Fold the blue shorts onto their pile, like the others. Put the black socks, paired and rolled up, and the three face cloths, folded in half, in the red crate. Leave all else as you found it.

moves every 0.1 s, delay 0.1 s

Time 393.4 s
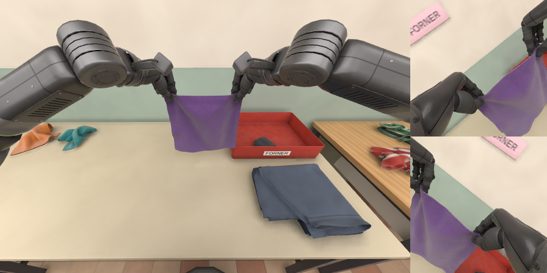C540 R525543353484590540479457588000t516537625i521551626m502547625r487547622l473549609e609532284 L475543353517590539478542412000t515459624i521449626m504451625r487453621l472451609e392543290 E500534

B499434500
B500434500
B500436500
B500440500
B500443500
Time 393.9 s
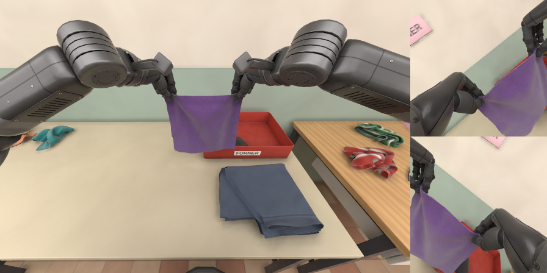C540 R525543353483590540479458588000t516537625i521551626m502547625r487547622l473549609e608532284 L475543353517590539478542412000t515459624i521449626m504451625r487453621l472451609e391543290 E500534

B500446501
B499449501
B499452500
B500456499
B500460500
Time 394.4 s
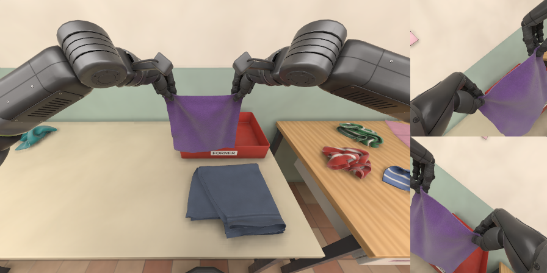C540 R525543352483590540479457588000t516537625i521551626m502547625r487547622l473549609e609532284 L475543353517590539478542412000t515459624i521449626m504451625r487453621l472451609e391543290 E500534

B500465500
B500469500
B500475500
B500479500
B500483500
